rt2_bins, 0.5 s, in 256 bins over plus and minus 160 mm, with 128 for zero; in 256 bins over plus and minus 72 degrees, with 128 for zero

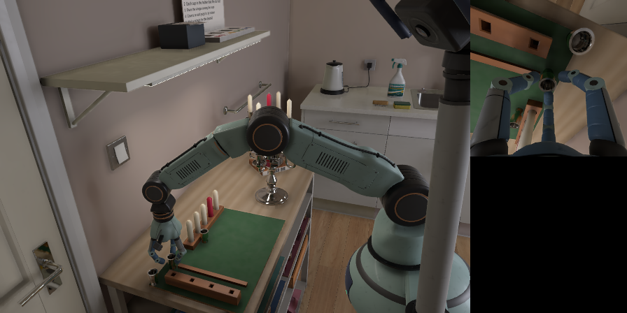R 607 159 52, -1 0 -100, 98 -18 -1, 36, tips 0 -25 146, 23 13 146, -23 13 146. Base. Camera 82 816 775, 37 -82 -43, -92 -39 -4

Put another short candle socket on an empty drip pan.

0 128 128 125 128 128 128 214 128 133 128 125 126 128 131 126 128 128 128 128
